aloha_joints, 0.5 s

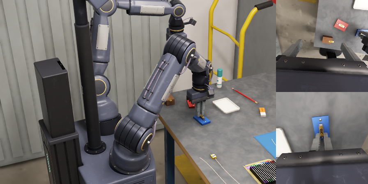R joints -31 45 -4 93 -18 53 129, 455 1 30, 0 0 -100, -100 -4 0, 10. L joints -10 17 0 85 -20 81 13, 461 227 211, 0 0 -100, 0 -100 0, 110. Torso joints 442. Camera -431 -1460 1108, 33 80 -49, 91 -40 -4
[-0.169, 0.301, -0.005, 1.490, -0.349, 1.419, 0.230, 1.00, -0.550, 0.788, -0.066, 1.618, -0.322, 0.933, 2.250, 0.09, 0.442]

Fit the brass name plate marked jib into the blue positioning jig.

[-0.169, 0.301, -0.005, 1.490, -0.349, 1.419, 0.230, 1.00, -0.542, 0.790, -0.058, 1.623, -0.331, 0.927, 2.257, 0.00, 0.442]
